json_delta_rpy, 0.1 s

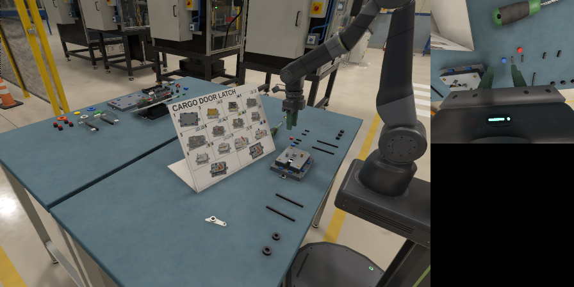R 429 -52 98, -13 1 -99, -5 -100 0, 39. Base. Camera 141 887 553, 51 -69 -52, -80 -60 2

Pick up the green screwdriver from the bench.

{"arm": {"position": {"x": 8.9, "y": -5.2, "z": -0.1}, "rotation": {"roll": 0.0, "pitch": 0.5, "yaw": 9.2}, "grip": 0.37}}
